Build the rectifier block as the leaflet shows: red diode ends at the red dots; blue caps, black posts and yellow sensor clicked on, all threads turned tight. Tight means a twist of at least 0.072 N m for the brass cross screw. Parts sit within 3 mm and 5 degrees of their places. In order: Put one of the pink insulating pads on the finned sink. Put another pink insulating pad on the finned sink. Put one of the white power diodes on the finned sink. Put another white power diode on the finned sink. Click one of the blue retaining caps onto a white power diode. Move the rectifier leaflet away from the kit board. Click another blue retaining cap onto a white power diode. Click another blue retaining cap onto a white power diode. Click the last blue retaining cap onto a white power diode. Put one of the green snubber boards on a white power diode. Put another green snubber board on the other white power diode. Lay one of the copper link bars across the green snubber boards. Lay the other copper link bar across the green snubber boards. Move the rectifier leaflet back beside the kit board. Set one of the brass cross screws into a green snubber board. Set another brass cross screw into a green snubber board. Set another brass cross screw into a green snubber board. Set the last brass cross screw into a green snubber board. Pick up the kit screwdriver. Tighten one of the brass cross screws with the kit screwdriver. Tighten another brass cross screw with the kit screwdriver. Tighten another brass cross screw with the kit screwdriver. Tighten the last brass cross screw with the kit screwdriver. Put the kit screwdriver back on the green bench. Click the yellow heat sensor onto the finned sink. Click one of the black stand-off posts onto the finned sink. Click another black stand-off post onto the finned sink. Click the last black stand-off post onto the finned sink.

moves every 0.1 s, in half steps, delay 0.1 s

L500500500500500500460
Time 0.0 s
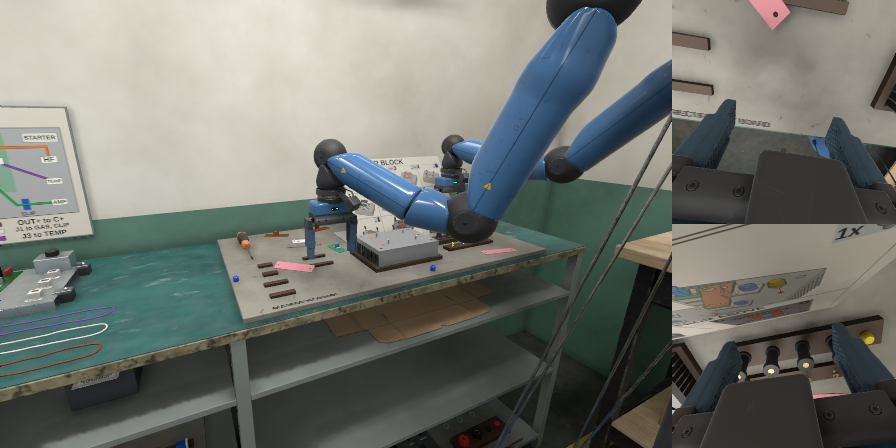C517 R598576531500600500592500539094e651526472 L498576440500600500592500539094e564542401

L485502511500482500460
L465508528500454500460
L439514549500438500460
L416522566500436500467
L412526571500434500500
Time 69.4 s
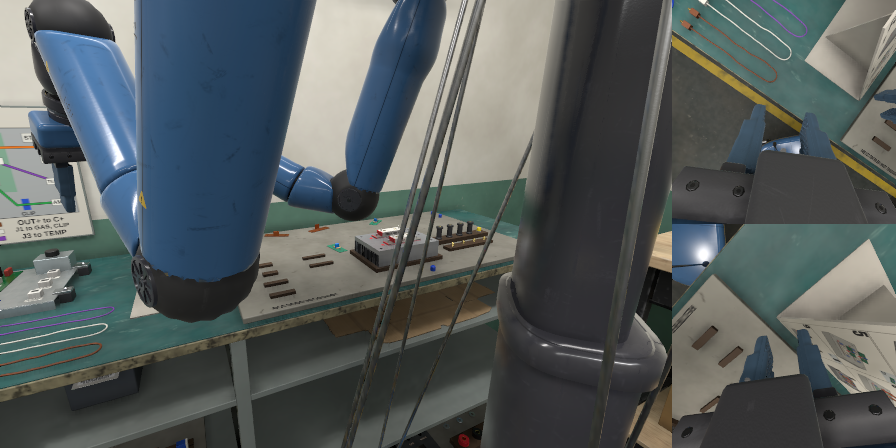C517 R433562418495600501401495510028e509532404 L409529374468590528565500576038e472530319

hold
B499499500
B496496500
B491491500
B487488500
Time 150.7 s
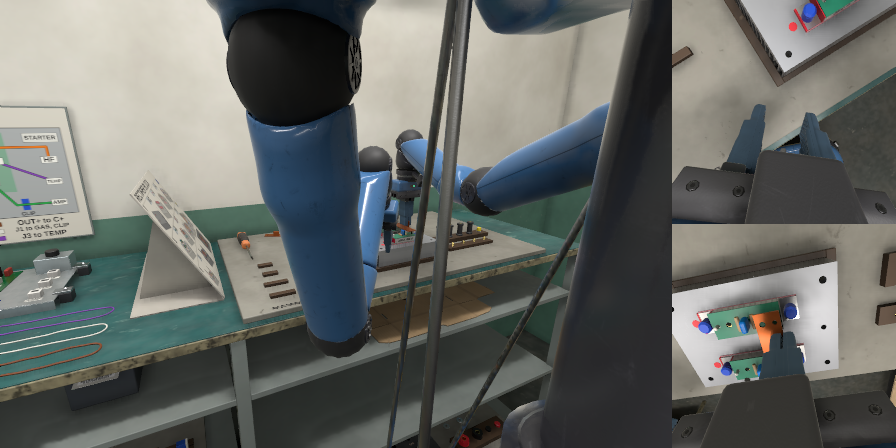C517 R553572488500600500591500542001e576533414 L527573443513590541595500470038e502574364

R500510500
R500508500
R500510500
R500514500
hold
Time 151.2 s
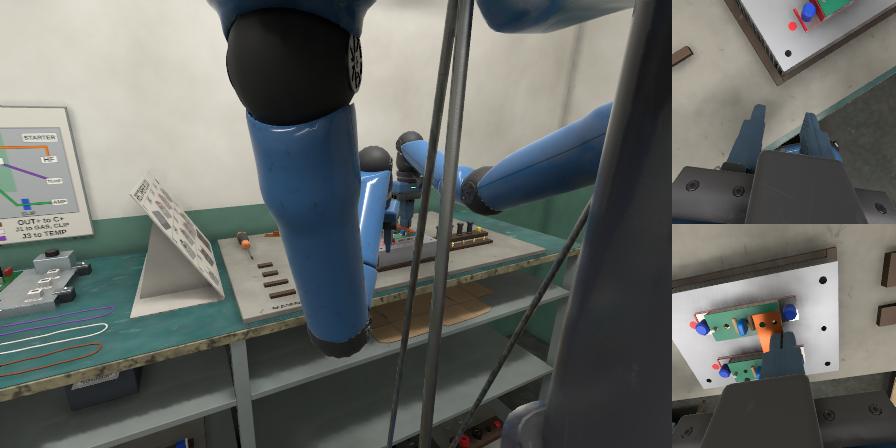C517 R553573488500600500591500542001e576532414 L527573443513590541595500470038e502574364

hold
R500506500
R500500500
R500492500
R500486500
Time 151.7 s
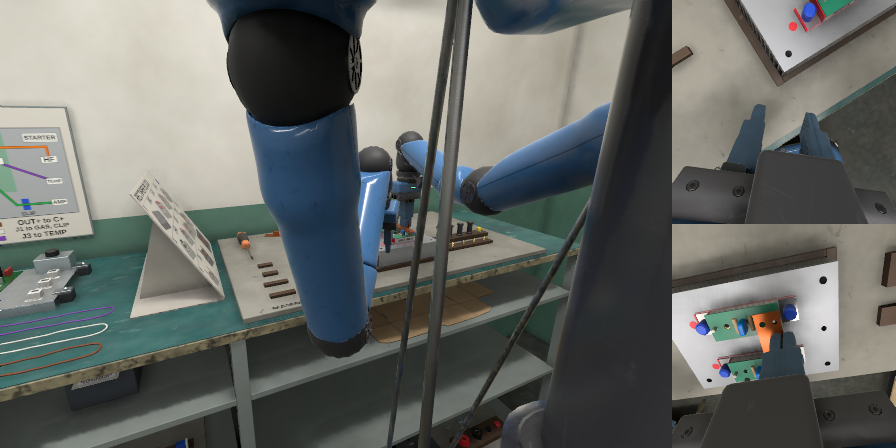C517 R553573488500600499591500542001e576532414 L527573443513590541595500470038e502574364

R500488500
hold
hold
hold
R499504498499500498500
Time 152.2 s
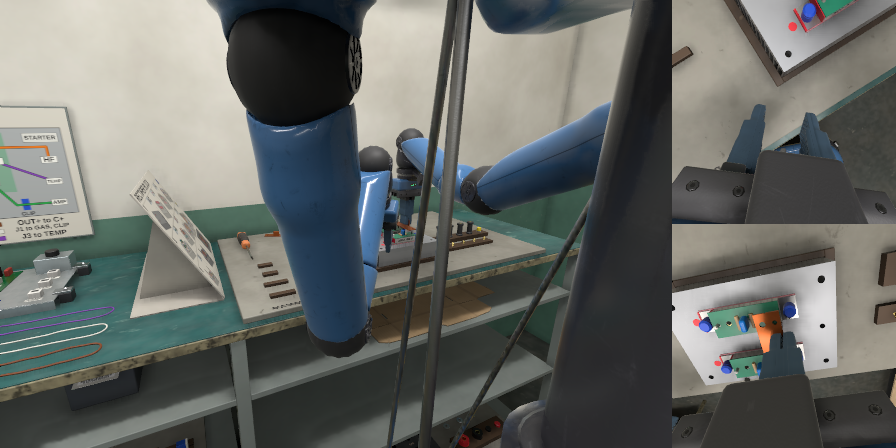C517 R553571488500600500591500542001e576532414 L527573443513590541595500470038e502574364

R499508498496500497500
R497510499496500497500
R498508501
R500508500
R500508500
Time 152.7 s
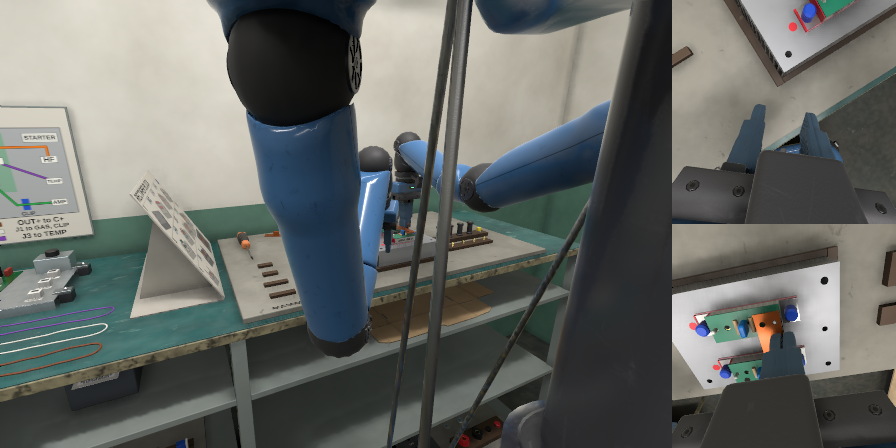C517 R552573488502600498591500542001e575531415 L527573443513590541595500470038e502574364

R500506500
R500506500
hold
hold
hold
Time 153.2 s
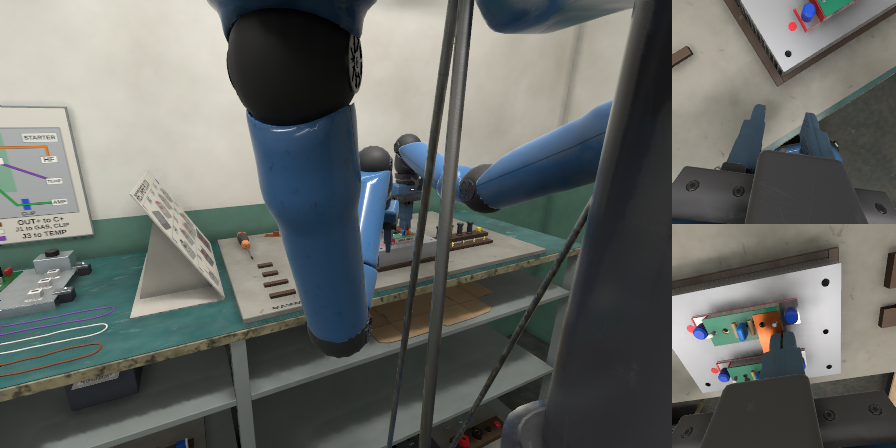C517 R552574488501600498591500542001e576531414 L527573443513590541595500470038e502574364

R502504499497500499513
hold
hold
hold
hold
hold
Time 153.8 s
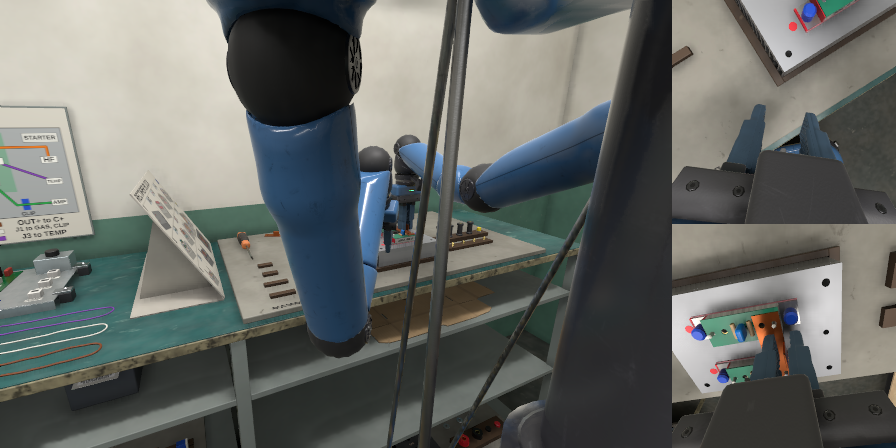C517 R553575488501600497591500542014e576531415 L527573443513590541595500470038e502574364

R499494498 L496498500499496498480
R499478498 L471500505498474492500
R499464498503500501500 L448500511498452486500
R496466486513502505500 L440500513498454486500
R495476471524502509500 L439500511498464487500
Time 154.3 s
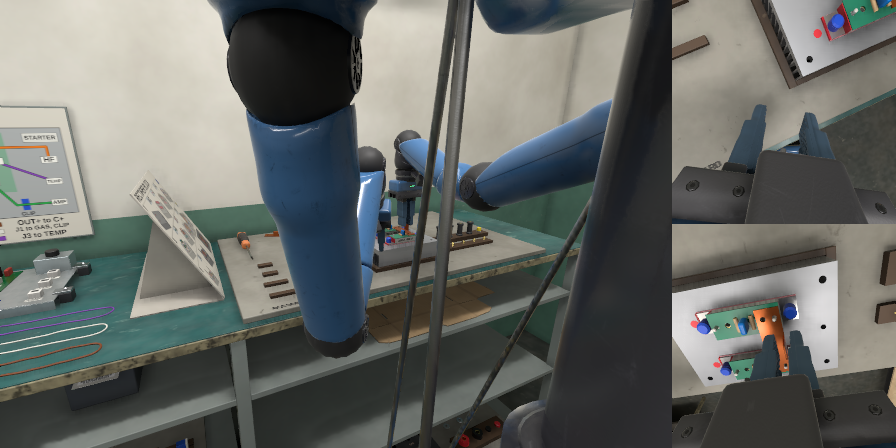C517 R553571488501600498591500542014e576531415 L521573445511590542599494489029e501574364

R496482464527500511500 L439500511499468489500
R495480461528500513500 L437498512500466491500
R492480446531502514500 L419498516498458490500
R492482431534502515500 L401500520496450486500
R493484428528502513500 L387502523495444485500
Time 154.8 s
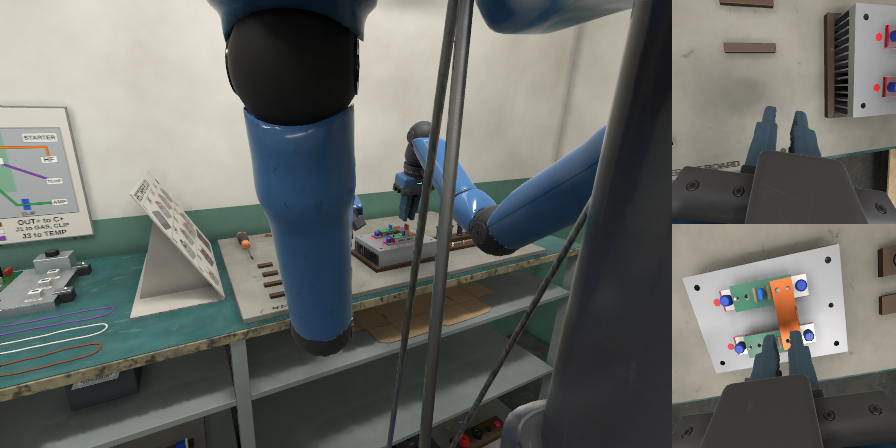C517 R551564478491597525592499540014e578551400 L503573449505590543596483524018e495574365

R492486433520502510500 L381500523495442485500
R495490447512502507500 L379500524494440483500
R497496461507502506500 L381502523492438484500
R497498479 L392502520493436486500
L408500517493436486500
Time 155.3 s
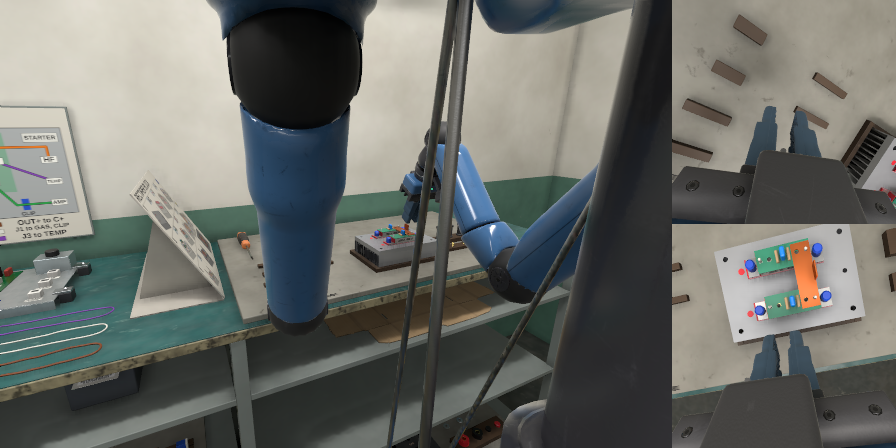C517 R549561462483589542592500538014e581565384 L470574456498592538564472572018e484570373

L428500512496436486500
L449500509499440489500
L473498504501460493500
L492498502501484497500
L500498500
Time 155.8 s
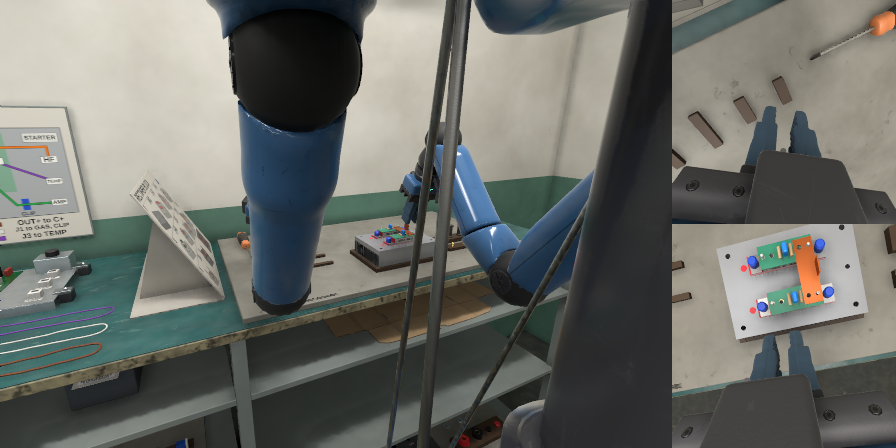C517 R549561461483589542593500538014e581565384 L453574459490594532515470594018e478566379

hold
hold
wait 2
B504498500
B509495499
B514493499
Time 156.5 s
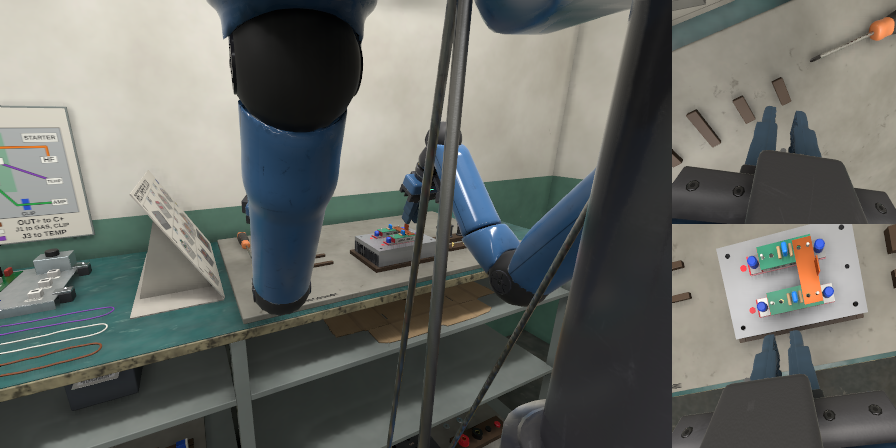C517 R549561461483589542593500538014e581565384 L453574459490594532513470594018e478566380

B519490499
B524488499
B527486499
B529485499
B531484499
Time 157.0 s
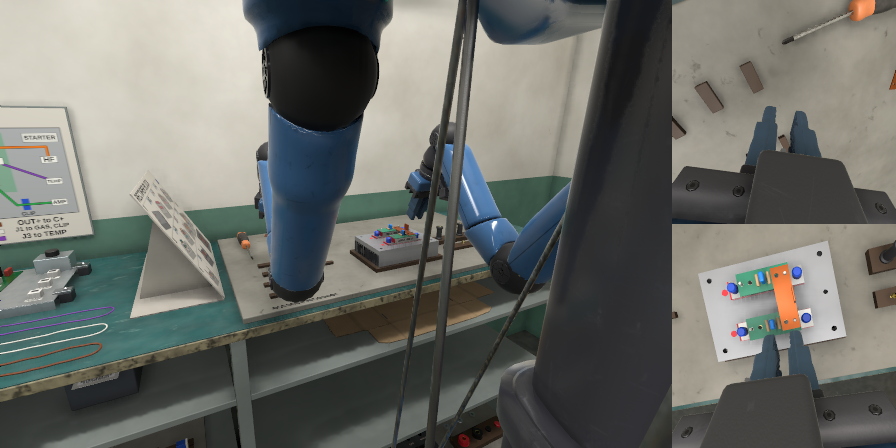C517 R555561473483589542593500538014e587565396 L459574471490594532514470594018e484566392

B532483498
B533482498
B533483498
B532483499
R499500498 B530484499
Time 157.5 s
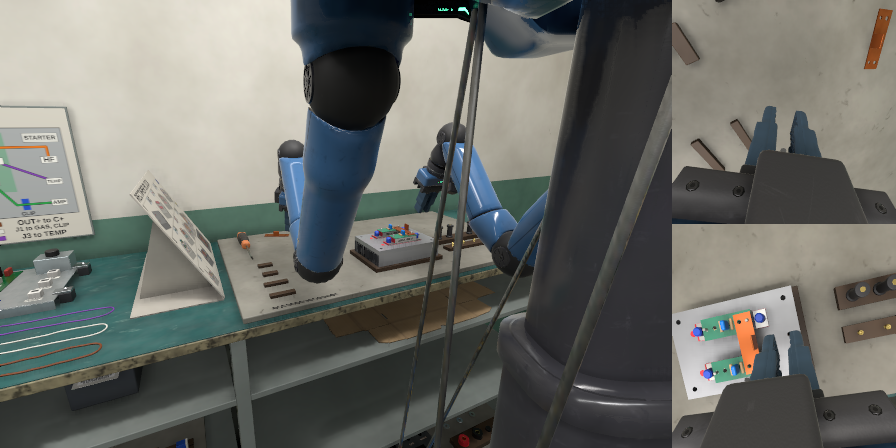C517 R565561491483589542593500537014e596565414 L468574490490594532514470594018e493566410

B527486499
B524488498
B520490499
B516492499
B510494499
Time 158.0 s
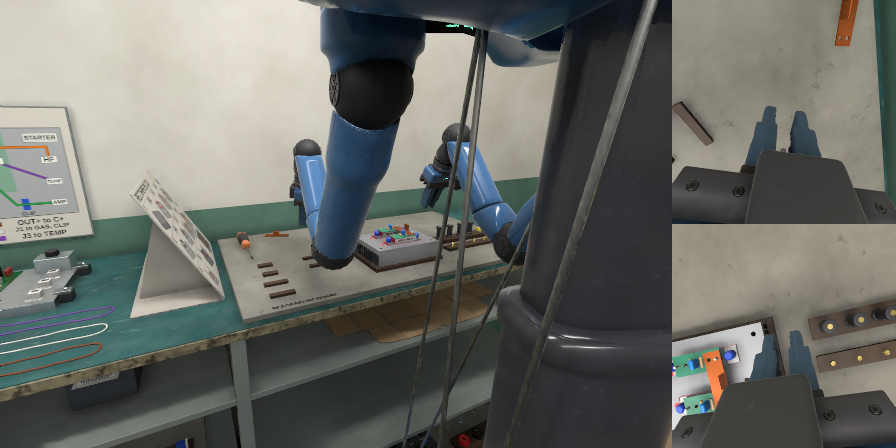C517 R572561505483589542593500537014e603565428 L476574504490594532515470594018e500566425

B505497500
hold
hold
hold
hold
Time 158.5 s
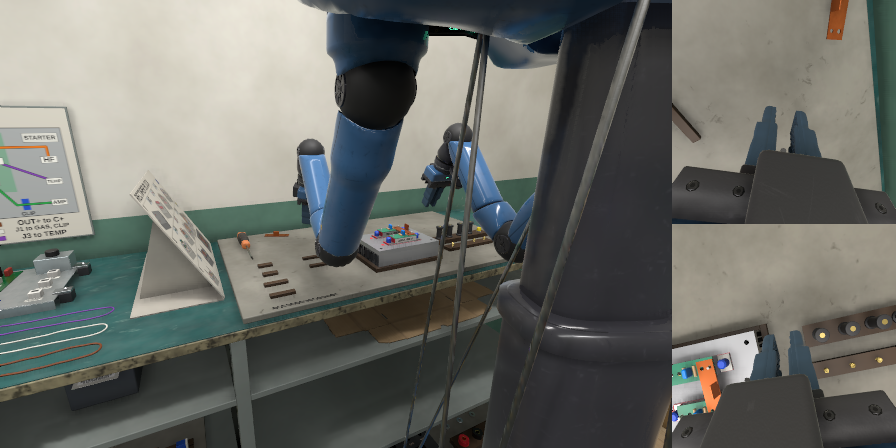C517 R574561508483589542593500537014e605565431 L478574508490594532515470594018e502566428

hold
L485504514492496497500
L462508527483494492500
L440512542480492492500
L426516553483492492500
